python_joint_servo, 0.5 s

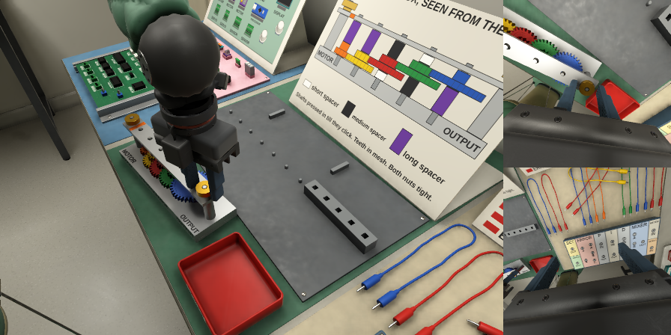R joints 135 67 -109 103 -68 108 -144, 659 -479 282, 0 0 -100, 0 -100 0, 110. L joints 128 21 -111 122 119 -68 115, 531 -74 92, -1 0 -100, 43 -90 0, 37. Torso joints 482. Camera 421 -437 485, 34 63 -70, 86 -51 -4
right.servo_j([2.358, 1.170, -1.907, 1.796, -1.193, 1.884, -2.506])
right.gripper.move(0.110)
left.servo_j([2.233, 0.358, -1.930, 2.135, 2.069, -1.189, 2.007])
left.gripper.move(0.037)
torso.move(0.482)

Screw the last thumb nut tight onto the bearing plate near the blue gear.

left.servo_j([2.233, 0.358, -1.929, 2.135, 2.070, -1.189, 2.006])
left.gripper.move(0.000)
